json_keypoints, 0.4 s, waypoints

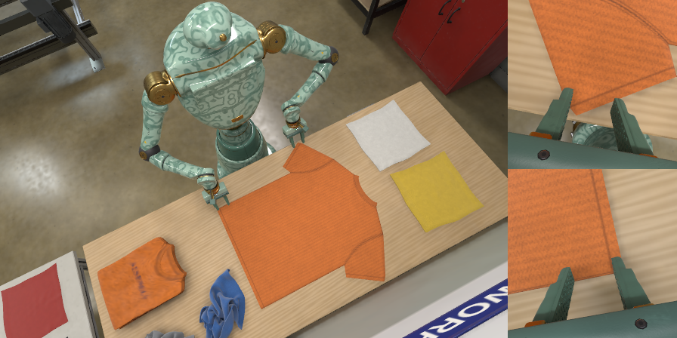R 437 -247 852, 42 -1 -91, -1 -100 0, 45. L 323 232 852, 42 -1 -91, -1 -100 0, 45. Base. Camera 858 -149 2189, -36 8 -93, 45 89 -9
{"right": {"points": [385.7, -246.0, 960.2, 436.9, -214.2, 851.5, 436.3, -279.2, 851.7]}, "left": {"points": [272.2, 232.8, 960.4, 322.4, 199.7, 851.6, 323.4, 264.7, 851.7]}, "base": [0.0, 0.0, 0.000]}

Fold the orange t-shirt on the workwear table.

{"right": {"points": [394.3, -241.8, 926.6, 445.6, -210.7, 817.8, 445.1, -275.7, 818.3]}, "left": {"points": [288.8, 231.1, 925.7, 338.9, 198.0, 816.9, 339.9, 263.0, 817.0]}}
